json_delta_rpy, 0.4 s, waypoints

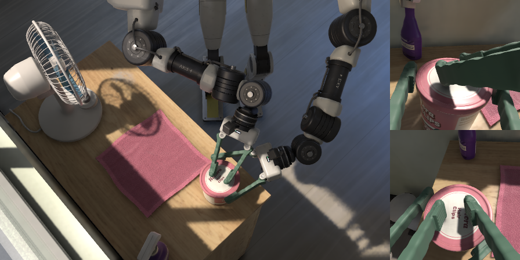R 757 -136 132, 66 -42 -62, -54 -84 0, 30. L 758 -132 109, 20 -96 -19, -98 -20 0, 117. Camera 1212 -197 1379, -43 0 -90, 7 100 -3

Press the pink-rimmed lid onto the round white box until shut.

{"right": {"position": {"x": 0.2, "y": -0.4, "z": -24.1}, "rotation": {"roll": 0.2, "pitch": 0.0, "yaw": 0.0}}, "left": {"position": {"x": -0.3, "y": 0.5, "z": -9.3}, "rotation": {"roll": 0.2, "pitch": 0.2, "yaw": 0.0}, "grip": 0.87}}
